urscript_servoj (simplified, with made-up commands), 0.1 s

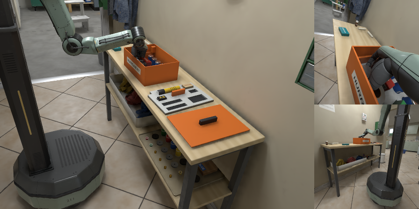R joints 19 10 96 41 -95 -54, 546 -5 847, -11 18 -98, 70 71 5, 31, tips 20 22 148, 20 90 150, 8 53 76, -13 50 68. Torso joints 683. Base. Camera -27 -1326 1471, 41 72 -55, 89 -46 6
servoj([0.3369, 0.1672, 1.6833, 0.7108, -1.6558, -0.9342])
rq_move(187)
set_thumb([0.020, 0.022, 0.148])
set_index([0.020, 0.090, 0.150])
set_middle([0.008, 0.053, 0.076])
set_ring([-0.013, 0.050, 0.068])
set_torso([0.683])
set_base([0.000, 0.000, 0.0000])

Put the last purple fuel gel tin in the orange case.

rq_move(177)
set_thumb([0.020, 0.018, 0.148])
set_index([0.020, 0.092, 0.150])
set_middle([0.008, 0.053, 0.078])
set_ring([-0.013, 0.050, 0.070])
